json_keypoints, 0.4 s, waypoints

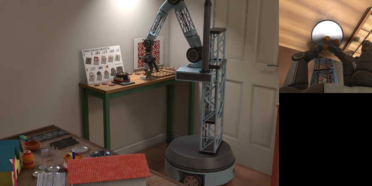R 510 -66 52, 0 -2 -100, -14 -99 2, 16, tips 0 -21 176, 30 115 165, 0 19 178, -30 114 166. Base. Camera -700 3164 770, 36 -90 -25, -93 -37 0
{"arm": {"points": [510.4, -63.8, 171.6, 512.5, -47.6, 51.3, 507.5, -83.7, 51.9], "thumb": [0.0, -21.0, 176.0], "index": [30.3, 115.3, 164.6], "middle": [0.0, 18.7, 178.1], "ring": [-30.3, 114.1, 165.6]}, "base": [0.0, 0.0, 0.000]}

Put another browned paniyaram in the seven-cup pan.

{"arm": {"points": [579.9, 10.1, 204.4, 579.0, 18.2, 84.2, 579.2, -3.0, 84.6], "thumb": [0.0, -18.7, 175.3], "index": [30.3, 113.3, 165.9], "middle": [0.0, 15.6, 177.5], "ring": [-30.3, 114.0, 165.7]}, "base": [0.5, -0.1, 0.001]}
